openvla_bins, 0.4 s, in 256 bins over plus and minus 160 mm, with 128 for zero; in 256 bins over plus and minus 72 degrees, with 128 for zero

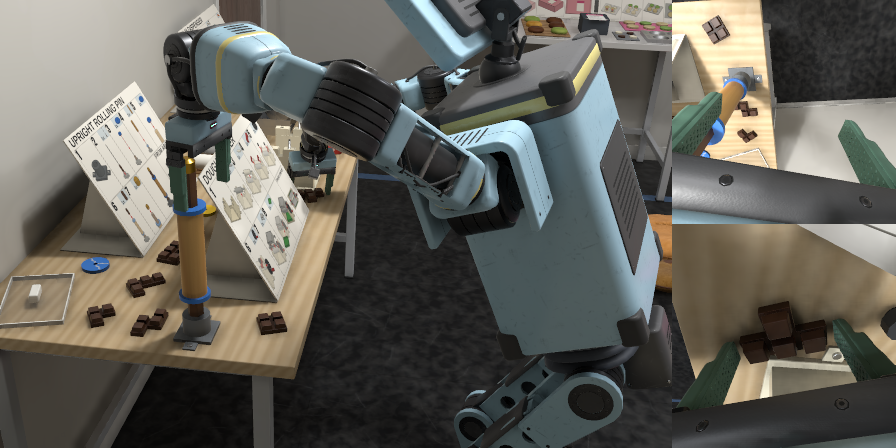R -68 -83 2075, -10 71 69, -96 12 -26, 88. L -205 -56 1250, -3 89 45, -40 41 -82, 110. Base. Camera 887, 3 -89 -45

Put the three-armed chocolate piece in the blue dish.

128 128 128 128 129 128 165 128 128 128 128 128 128 255 128 128 128
